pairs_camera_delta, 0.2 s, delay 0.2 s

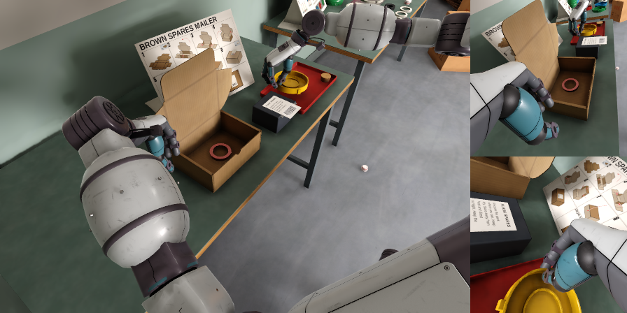R 162 -289 1212, 0 68 74, -99 10 -9, 0, tips 20 50 152, 30 64 154, 6 70 153. L -163 4 779, 27 65 71, -1 74 -68, 32, tips 21 -32 153, 30 -84 155, 6 -84 155. Base. Camera 1540, 0 -68 -74

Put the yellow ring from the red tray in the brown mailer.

R: position x=+1 y=-15 z=-17 rotation rx=-0.2 ry=+0.1 rz=-0.2 thumb thumb_x=+5 thumb_y=+25 thumb_z=-10 index index_x=-1 index_y=-17 index_z=-7 middle middle_x=+1 middle_y=-7 middle_z=-3 | L: position x=+0 y=+1 z=+0 grip=+1 thumb thumb_x=+0 thumb_y=+0 thumb_z=+0 index index_x=+0 index_y=+0 index_z=+0 middle middle_x=+0 middle_y=+0 middle_z=+0 | base forward=+0 left=+0 turn_left=+0.0
